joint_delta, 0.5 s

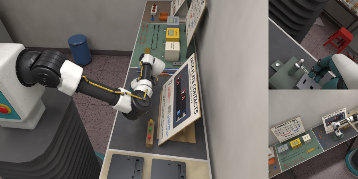R joints 2 53 91 90 -99 -93, 310 -421 48, -7 -1 -100, -15 99 0, 31, tips 15 25 124, 24 72 125, 6 69 125, -10 43 56, -22 42 51. Torso joints 394. Base. Camera -442 -538 877, 69 13 -71, 13 -99 -5

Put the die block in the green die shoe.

R480525493557541457485t503527491i499487497m500486495r500499500l501500500 B500500500
